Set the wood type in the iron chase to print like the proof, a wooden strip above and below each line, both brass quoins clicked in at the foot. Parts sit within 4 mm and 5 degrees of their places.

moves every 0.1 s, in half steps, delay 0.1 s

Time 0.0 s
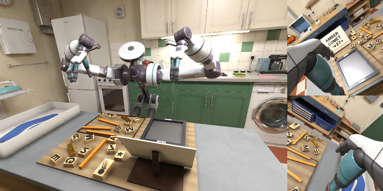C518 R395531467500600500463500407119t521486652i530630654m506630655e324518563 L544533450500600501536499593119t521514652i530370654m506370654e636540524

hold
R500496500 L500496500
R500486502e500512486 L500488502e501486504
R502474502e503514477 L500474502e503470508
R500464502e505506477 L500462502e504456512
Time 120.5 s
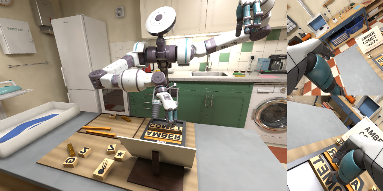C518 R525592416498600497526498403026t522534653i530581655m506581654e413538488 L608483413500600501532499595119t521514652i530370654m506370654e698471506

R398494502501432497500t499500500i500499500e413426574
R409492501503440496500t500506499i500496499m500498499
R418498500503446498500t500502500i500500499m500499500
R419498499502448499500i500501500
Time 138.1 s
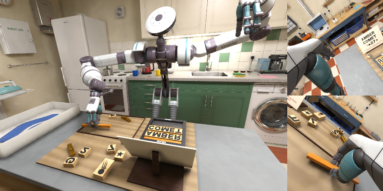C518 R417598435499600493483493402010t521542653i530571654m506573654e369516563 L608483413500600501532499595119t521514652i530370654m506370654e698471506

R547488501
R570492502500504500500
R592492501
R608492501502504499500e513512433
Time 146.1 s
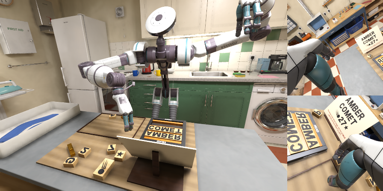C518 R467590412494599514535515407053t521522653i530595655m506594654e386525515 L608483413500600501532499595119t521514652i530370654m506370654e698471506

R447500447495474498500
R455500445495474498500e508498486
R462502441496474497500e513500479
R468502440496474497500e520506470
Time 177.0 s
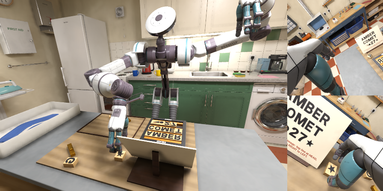C518 R466594374499600497476497403053t521521653i530594655m506595654e405539495 L608483413501600501532499595119t521514652i530370654m506370654e698471506

R497514495
hold
hold
hold
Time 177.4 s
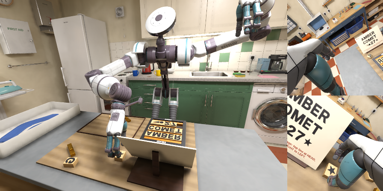C518 R465596372500600497476497403053t521521653i530594655m506595654e405540495 L608483413500600501532499595119t521514652i530370654m506370654e698471506

R503512501e503498496
R503522501501502502500
R502528499
R500526500t500502500i500498500m500499500
R500520500t500505500i500495500m500495500
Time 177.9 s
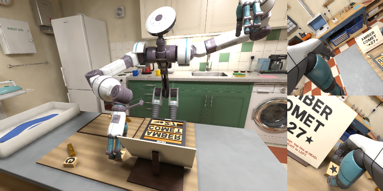C518 R465600372499600497476497403053t521521653i530594655m506595654e406541495 L608483413500600501532499595119t521514652i530370654m506370654e698471506

R500512500i500495500
Rt500504500i500495500m500495500
Rt500503500i500495500m500495500
Rt500499500i500499500m499500500
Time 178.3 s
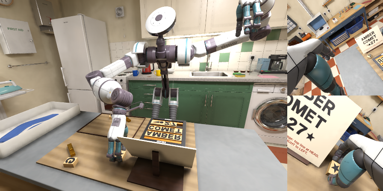C518 R465603372499600497476497403044t522525653i530589655m506590654e406542495 L608483413500600501532499595119t521514652i530370654m506370654e698471506

Rt500506499i500496499m500500499
Rt501513498i500493498m500498499
Rt501518497i500490498m500495499
Rt501516497
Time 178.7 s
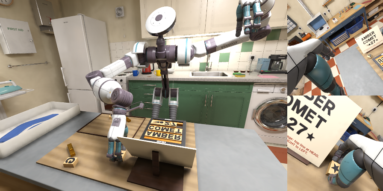C518 R465603372499600497476497403040t521527653i530587654m506589654e406542495 L608483413500600501532499595119t521514652i530370654m506370654e698471506

R500492500t501517497i499488498m500494499
R500482500
R500466500
R501458502500498500500i500488497
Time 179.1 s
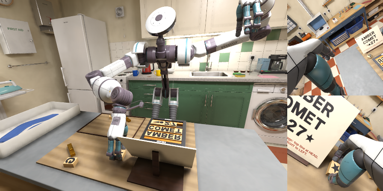C518 R465599372499600497476497403040t521527653i529587655m506588654e406541495 L608483413500600501532499595119t521514652i530370654m506370654e698471506

R497462504500488500500e485476506
R494478510500476500500e477478515
R489490522500466500500e467484530
R485494534500458500500e459488541
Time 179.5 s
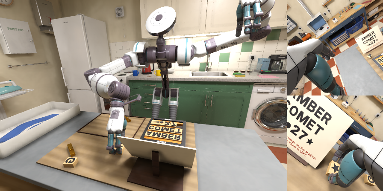C518 R465594375499600497490497401040t521527653i530587655m506588654e402537498 L609483413500600501532499595119t521514652i530370654m506370654e698471506

R481492543500454500500e454484549
R477494549500452500500e454484553
R480494550501452497500e458484551
R483494551501452497500e464484546
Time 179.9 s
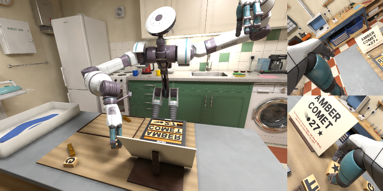C518 R461593384499600496524497403040t521527653i530587655m506588654e393534508 L608483413500600501532499595119t521514652i530370654m506370654e698471506

R485496550502452499500
R488498548502454499500
R492498548502454499500
R499498547502452499500
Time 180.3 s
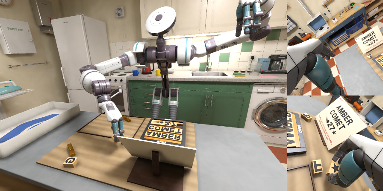C518 R459592393500600497551497414040t521527653i530587655m506588654e388532514 L608483413500600501532499595119t521514652i530370654m506370654e698471506

R502496545502452499500
R508498543502452499500
R514500541502452499500e500502500
R520500539504452500500
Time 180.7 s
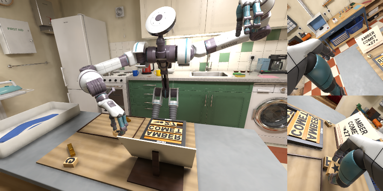C518 R460592404501600497580497440040t521527653i530587655m506588654e386533518 L608483413500600501532499595119t521514652i530370654m506370654e698471506

R527498535504452500500
R533498534502452499500
R542500534502452499500
R547500531503454501500
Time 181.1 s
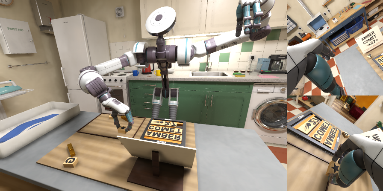C518 R466591411502600498595498470040t521527653i530587655m506588654e388535515 L608483413501600501532499595119t521514652i530370654m506370654e698471506

R555500529503454501500e528504459
R560500526503452501500e532502455
R567500525503452501500e536504450
R573502523503452501500e543508446
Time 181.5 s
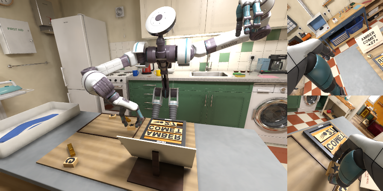C518 R478591417502600500600498503040t521527653i530587655m506588654e394536507 L608483413501600501532499595119t521514652i530370654m506370654e698471506

R580502519502452499500e548508443
R583502517502454499500e555506439
R590502518503454501500e562508435
R594502516501454502500e569506431
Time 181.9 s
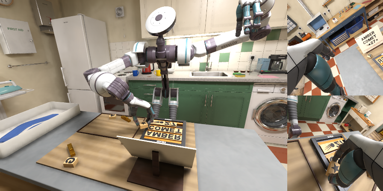C518 R496592421502600501593498537040t521527653i530587655m506588654e405538494 L608483413501600501532499595119t521514652i530370654m506370654e698471506

R600502515500452500500e576504432
R604502513500452500500t503517496m500494498e585502431
R607500511502454499500e594502431
R607504511503454501500e600502433
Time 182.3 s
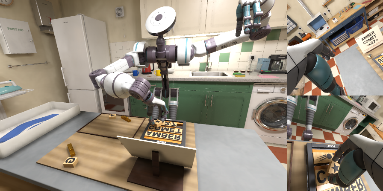C518 R514592423501600502578498563040t522527653i530587655m505588654e418538484 L608483413501600501532499595119t521514652i530370654m506370654e698470506

R609504510500454500500e606500436
R606504509500454500500e609498441
R590504509500454500500e603496451
R568506507500454500500e591494462
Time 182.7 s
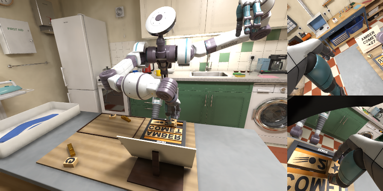C518 R538593425501600503549497587040t522527653i530587655m505588654e445538468 L609483413501600501531499595119t521514652i530370654m506370654e698471506

R545506502500464500500e568494473
R526510501500476500500
R510508501498488501500t501517497
hold
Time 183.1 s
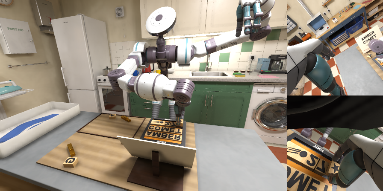C518 R545595426500600503531497595040t522527653i530587655m505588654e455538464 L609483413501600501532499595119t521514652i530370654m506370654e698471506

hold
R498500501
hold
R503504501497500499500
R506510503496500500500
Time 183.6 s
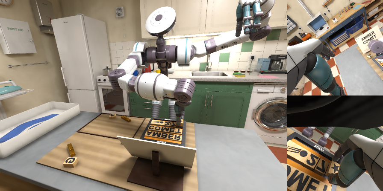C518 R545595426500600503531498595040t522527653i530587655m505587654e455538464 L608483413500600501532499595119t521514652i530370654m506370654e698471506

R504514503
R501514502
R492510502
R489506504
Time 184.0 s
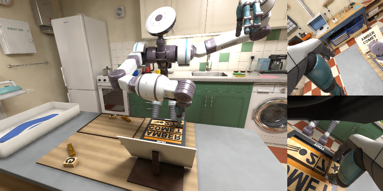C518 R545597426499600501531499595040t522527653i530587655m505587654e455539464 L608483413500600501532499595119t521514652i530370654m506370654e698471506

R490504503t500518497
R497508502t500513497i500492498m500496499
R499512503t500505500i500497500m500499500
R500514504t501500500i500501500m500501500
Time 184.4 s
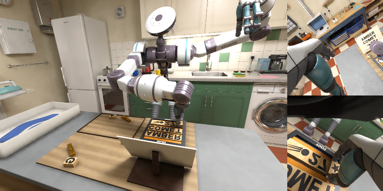C518 R544598427500600501531499595040t521527653i530587655m505587654e453540465 L608483413500600501532499595119t521514652i530370654m506370654e698471506

R500512504t501500500
R501506502t501500500i500501500m500501500
R500502500t501499500i500501500m500501500
Rt501497500i500503500m500503500
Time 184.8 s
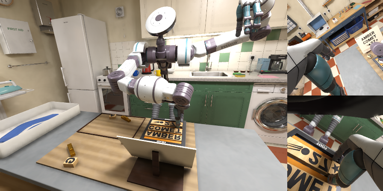C518 R544601427500600501531499595044t522525653i530589655m505589654e453541466 L608483413500600501532499595119t521514652i530370654m506370654e698471506

Rt500496500i500504500m500504500
Ri500503500m500503500
Rt500497499i500501500m500501500
R500496500t500497499
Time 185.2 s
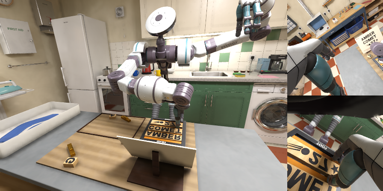C518 R544601427499600501531499595050t522522653i530592655m505593654e453541466 L608483413500600501532499595119t521514652i530370654m506370654e698471506

R500492500
R501486497t500499500
R498482501498500501500t500502501i500501500e495484498
R487482510492502502500t500503501m501500500e472480504
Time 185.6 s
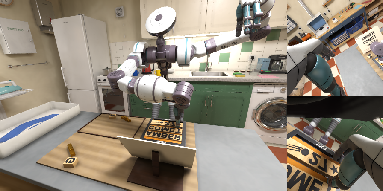C518 R544599427499600501531500595053t522520653i530592655m505593654e453540465 L608483413500600501532499595119t521514652i530370654m506370654e698471506

R468488520484502504500m501501500e448480513
R435496536475502509500e414482527
R416496547471502509500e396478540
R429500542476502507500t499500500e415484536
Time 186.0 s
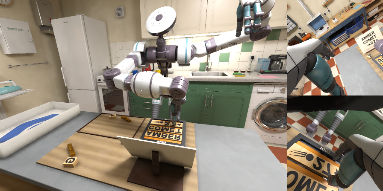C518 R537597431495599490532511594051t522522653i530593655m506593654e443536468 L609483412500600501532499595119t521514652i530370654m506370654e698471506

R456504524484502504500
R484514512493502504500
R498518501
R502514495501500502500
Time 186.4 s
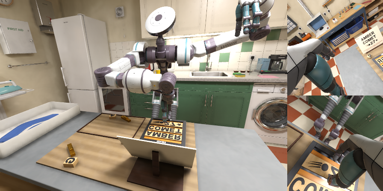C518 R526598436491597476532526591051t521522653i530593655m506594654e430535474 L608483413500600501532499595119t521514652i530370654m506370654e698471506

R497506490
R494500490
R495498487
R497500486
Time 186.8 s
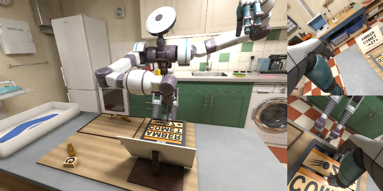C518 R526599435491597477532525591051t521522653i530593655m506594654e431535474 L608483413500600501532499595119t521514652i530370654m506370654e698471506

R497500486m500499500
hold
Rm499496500
R502502508
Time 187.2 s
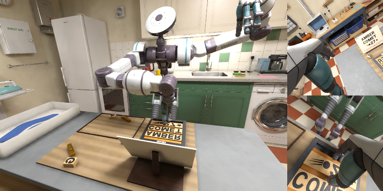C518 R525599433491597477532525591053t521522653i530594655m506597655e431535473 L609483413500600501532499595119t521514652i530370654m506370654e698471506

R504502516m500494500
R506498515m500495499
R504494507502500499500m500500499
R501488502510498497500m500502500
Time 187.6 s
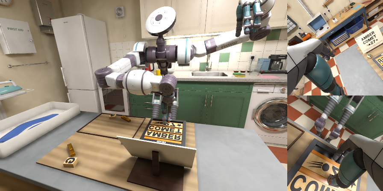C518 R526599435490597476532525591050t521522653i530594655m506591655e431535474 L608483413500600501532499595119t521514652i530370654m506370654e698471506

R499486498519498494500
R499486494531496490500e517508493
R498488492537496488500e525512491
R499492494527498492500e519510494
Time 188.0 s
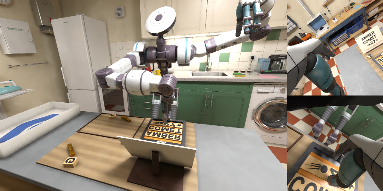C518 R526597435495599489531512594051t521522653i530594655m506593655e432536473 L608483413501600501532499595119t521514652i530370654m506370654e698471506

hold
hold
hold
hold
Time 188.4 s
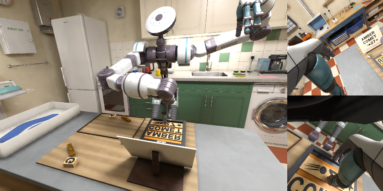C518 R526596435499600501531499595051t521522653i530594655m506593655e435538472 L608483413501600501532499595119t521514652i530370654m506370654e698471506

Rt500496501i499505501m500495498
Rt500486502i497517502m501479485
Rt500474500i494528500m502464461
Rt500471498i493528497m502470450
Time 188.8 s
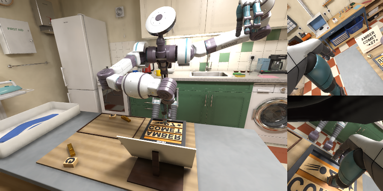C518 R526596435499600501531499595056t521516655i529601656m506584650e435537472 L608483413500600501532499595119t521514652i530370654m506370654e698471506

Rt500479497i495517496m502486459
Rm501497483
Rm500499493
Rm500500496
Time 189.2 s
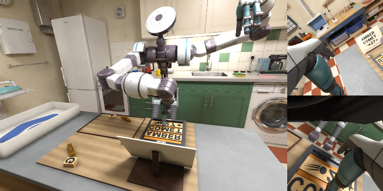C518 R526596435499600501531500595084t521487652i522628653m508555597e435537472 L608483413500600501532499595119t521514652i530370654m506370654e698471506

R498498501500502500500t501501500i500498500
R492492502500516500500t501504501i500495501
R481486506500534500500t500507501i500492501
R458488515500554500500t500509501i500491501
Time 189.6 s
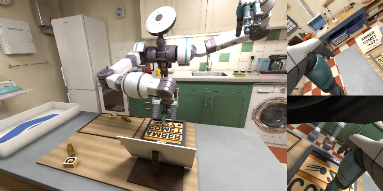C518 R525595435499600501538500593080t522490653i522625654m508555593e431538475 L609483413500600501532499595119t521514652i530370654m506370654e698471506

R438492524500566500500t500510500i500490500e393504571
R417496533499570498500t500511500i500490500e375504596
R404496538499572498500t500511500i500490500e370500612
R398500539499572498500t500510500i500490498e375500628
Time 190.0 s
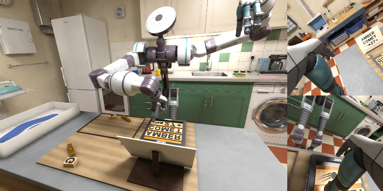C518 R512593441499600500575501566060t522503653i522611654m508555593e407538493 L608483412500600501532499595119t521514652i530370654m506370654e698471506

R400500538499572498500t500509496i500490492e385492634
R401502537499572498500t501510490i501490487e398488640
R401506540501570497500t502510485i503491484e408484643
R401506540501570497500t502507488i502496492e419478646
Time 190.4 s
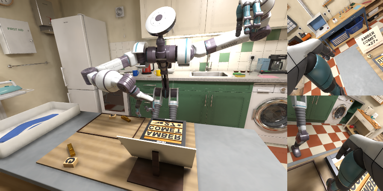C518 R494593448499600500597501526041t522515649i522598646m508555593e390537513 L608483413500600501532499595119t521514652i530370654m506370654e698471506

R401510540500570500500t501505490i501497495
R402510539500570500500t500504494
R409512538499570498500
R424512531499572498500t501501499
